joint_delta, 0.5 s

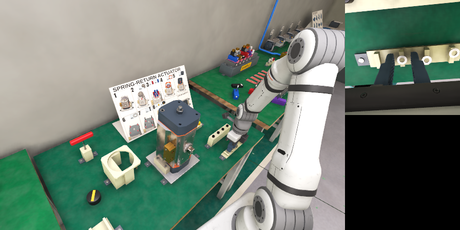R joints 35 24 132 0 23 -46, 370 -221 763, 0 0 -100, 18 -98 0, 26. Torso joints 393. Base. Camera 59 390 1451, 61 -46 -65, -54 -84 8

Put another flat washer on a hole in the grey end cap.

R500499502500499500483
